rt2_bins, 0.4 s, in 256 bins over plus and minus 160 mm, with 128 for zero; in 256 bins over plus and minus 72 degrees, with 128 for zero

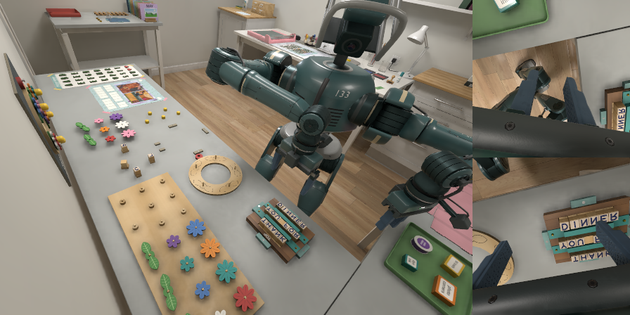R 367 47 134, 0 -2 -100, 25 97 -2, 110. L 332 331 128, 1 1 -100, 76 -65 0, 34. Base. Camera 864 122 598, -66 -35 -66, -57 82 13

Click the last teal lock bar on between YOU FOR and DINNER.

0 104 107 152 128 128 128 0 128 128 128 128 128 128 176 128 128 128
